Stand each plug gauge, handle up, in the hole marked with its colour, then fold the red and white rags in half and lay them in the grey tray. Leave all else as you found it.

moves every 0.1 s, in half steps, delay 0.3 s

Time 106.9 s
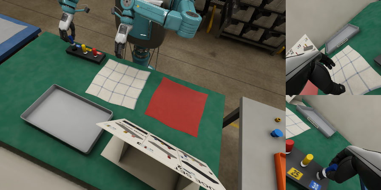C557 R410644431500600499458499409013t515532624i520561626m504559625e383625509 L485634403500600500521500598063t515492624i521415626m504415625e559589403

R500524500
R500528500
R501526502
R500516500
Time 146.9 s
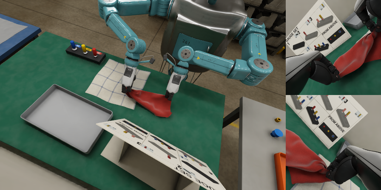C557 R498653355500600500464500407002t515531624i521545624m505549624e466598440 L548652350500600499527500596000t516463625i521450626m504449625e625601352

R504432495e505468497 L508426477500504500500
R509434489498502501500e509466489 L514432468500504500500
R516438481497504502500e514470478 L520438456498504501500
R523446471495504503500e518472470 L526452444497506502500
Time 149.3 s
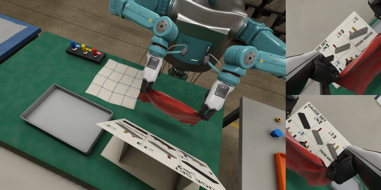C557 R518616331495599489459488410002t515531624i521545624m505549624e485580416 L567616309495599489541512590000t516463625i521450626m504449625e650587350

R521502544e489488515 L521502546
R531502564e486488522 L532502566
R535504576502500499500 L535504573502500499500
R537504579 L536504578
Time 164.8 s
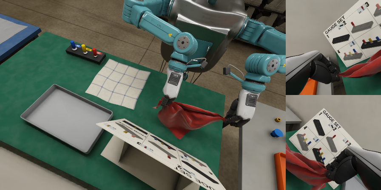C557 R538623323498600494464494407001t515531624i521545624m505549624e499580404 L596623307499600494514506599000t514464626i520450625m504452626e672583354

R514552554508500497500e483510510 L516552553509500499500
R514552554508500497500 L516552553509500499500
R513550552508500497500 L516550553507500500500
R514552554508500497500 L514552554507500500500
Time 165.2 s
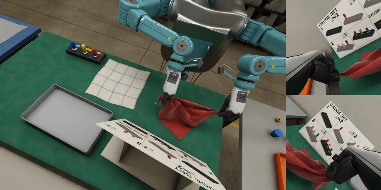C557 R541634335500600499464499407001t515531624i521545624m505549624e494584406 L599634319500600499514501599000t514464626i520450625m504452626e676586355

R516552553508500497500 L514552554509500499500
R516550553509500499500 L514552554509500499500
R514550554509500499500 L516552553509500499500
R513550552508500497500 L514550551508500497500e504516499
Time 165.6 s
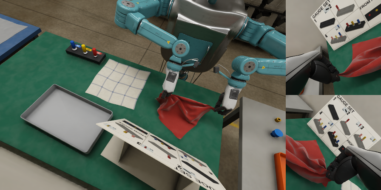C557 R544645346502600504464504407001t515531624i521545624m505549624e491588408 L603645330500600504514496599000t514464626i520450625m504452626e680590355

R513548550508500497500e494518502 L513546550508500497500e502514499
R513538545508500497500 L510536545507500500500e503514500
R512526538508500497500 L511528539507500500500
R508522531506500498500 L510522532
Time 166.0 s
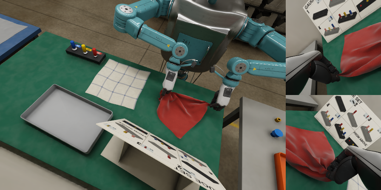C557 R547656358503600509464510407001t515531624i521545624m505549624e489593408 L606656342502599510514490598000t514464626i520450625m504452626e681595356

R506516525504500499500 L507516524504500499500
R503510515 L503510515504500499500
R502502506502500499500
R500500500 L500500500
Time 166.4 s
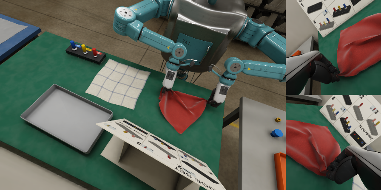C557 R550662366505599514464515408001t515531624i521545624m505549624e489596408 L608662350502599514514486598000t514464626i520450625m504452626e682598356

hold
hold
hold
hold
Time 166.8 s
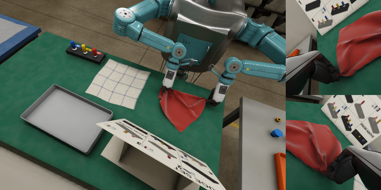C557 R550664368506599515464516408001t515531624i521545624m505549624e489597409 L609664353503599516514484598000t514464626i520450625m504452626e682599356

L500498500t502483495i500508497
L500496500t502494497i501498500m500494500
L500494500t501514500i501478503m500478502
L499492498t501526499i500467501m500468501
L497478495t500529499i500467499m500469499
L493462490498502501500t500518499
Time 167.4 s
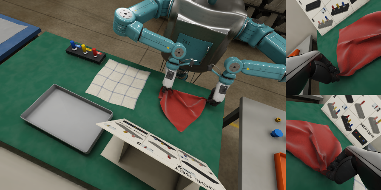C557 R550664368506599515465516408001t515531624i521545624m505549624e489597409 L609663353503599516514484598000t514464626i521450625m504451626e682598356

L483450480497510502500
L473448473496520501500
L465464471494526502500i500499500e490478497
L463482472492530503500e490488497
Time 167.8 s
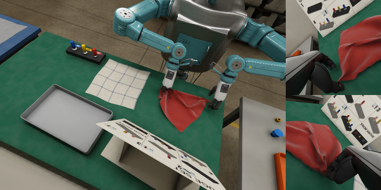C557 R550664368506599515465516408001t515531624i521545624m505549624e489597409 L608659352502599516515484598059t515491625i521417626m504416626e682596356

L464492474491532504500e493498497
L464494474491532504500e498502497
L463494475493532505500e495504496
L463494475493532505500e495504496
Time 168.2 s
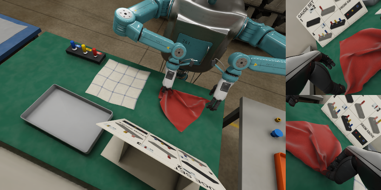C557 R550664368506599515465516408001t515531624i521545624m505549624e489597409 L601651345503599511532489594065t515493625i521414625m504414625e681592356

L465494476491532504500e493500497
L468494476491530504500
L474494481493524505500
L481496487497516502500
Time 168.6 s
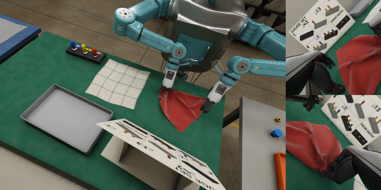C557 R550664368506599515465516408001t515531624i521545624m505549624e489597409 L593650340502600505554495584065t515493625i521414625m504414625e679593355

L490498493498508501500
hold
hold
hold
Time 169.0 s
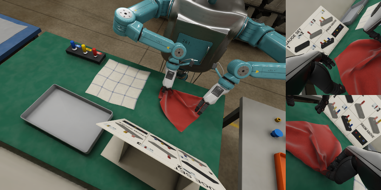C557 R550664368506599515465516408001t515531624i521545624m505549624e489597409 L588649336501600500567500574065t515493625i521414625m504414625e677593354

L498518501
L494536502
L493554500
L494564499
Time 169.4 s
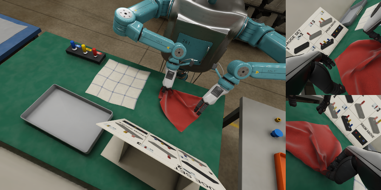C557 R550664368506599515465516408001t515531624i521545624m505549624e489597409 L587648335500600499569500573065t515493625i521414625m504414625e677593354

L497560500
L499550498e493524497
L500534500e496512498
L500522500
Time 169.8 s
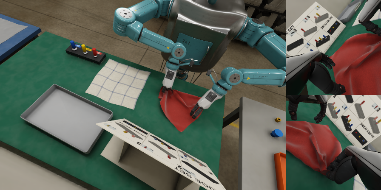C557 R550664368506599515465516408001t515531624i521545624m505549624e489597409 L586660335501600500569500573065t515493625i521414625m504414625e675598353

hold
hold
hold
L500504503t500498500i500502500m501502501
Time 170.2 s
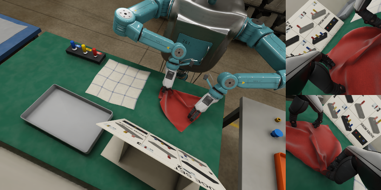C557 R550664368506599515465516408001t515531624i521545624m505549624e489597409 L586667335500600499569500573065t515494625i521414626m504414625e674602353

L498502504t500496500i500505500m501505501
hold
Lt500496500i500505500m500505500
Lt500496500i500505500m500505500
Li500505500m500506500
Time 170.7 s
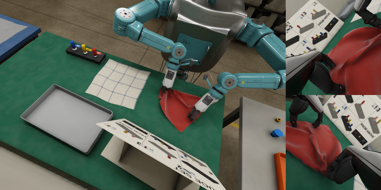C557 R550664368506599515465516408001t515531624i521545624m505549624e489597409 L586666335500600499568501573062t515492625i521416626m504415625e674602353

Lt500496500i500505500
Lt500496500i500505500m500506500
Lt500496500i500506500m500506500
L501504502t500496500i500506500
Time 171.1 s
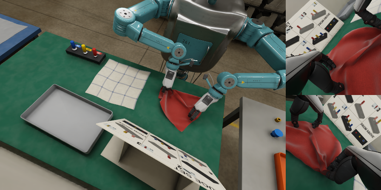C557 R550664368506599515465516408001t515531624i521545624m505549624e489597409 L585666335500600499569501573053t515488625i521422626m504418626e674602352

Lt500496500i500506500m500506500
Lt500495500i500506500m500506499
Lt500495500i500506500m500502499
Lt500495500i500506500
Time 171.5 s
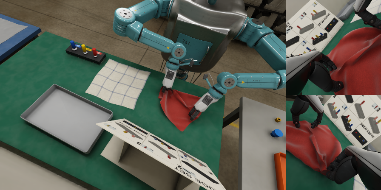C557 R550664368506599515465516408001t515531624i521545624m505549624e489597409 L585666335500600499569501573043t515483625i521430626m504421626e674602352

Lt500494500i500506500
Lt500494499i500508499
Lt500494500i500503499
Lt500495500
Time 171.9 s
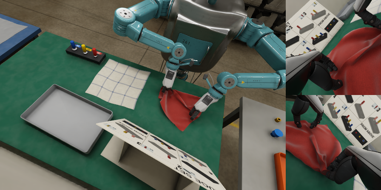C557 R550664368506599515465516408001t515531624i521545624m505549624e489597409 L585666335500600499569501573034t515478625i521435626m504424625e674602352

Lt500496500
Lt500495500
Lt500495500
Lt500494500
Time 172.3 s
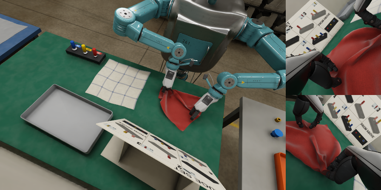C557 R550664368506599515465516408001t515531624i521545624m505549624e489597409 L585666335500600499569501573027t515472625i521438626m504423625e674602352

Lt500493499
Lt500495498i500503499m500501500
Lt501491497i500506499m501503500
Lt501488496i499507498m501504499
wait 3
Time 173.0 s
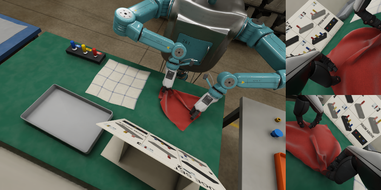C557 R550664368506599515465516408001t515531624i521545624m505549624e489597409 L585667336500600499569500573019t515466624i521441625m504424625e674602352

hold
L501488502
L500472500
L499458498i500502499m500501500
L500454500
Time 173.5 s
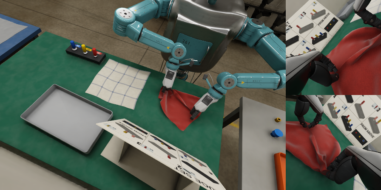C557 R550664368506599515465516408001t515531624i521545624m505549624e489597409 L585667335500600499569500573009t516459622i520444624m505426624e674602352

L500458500
L500468500
L500482500
L500494500
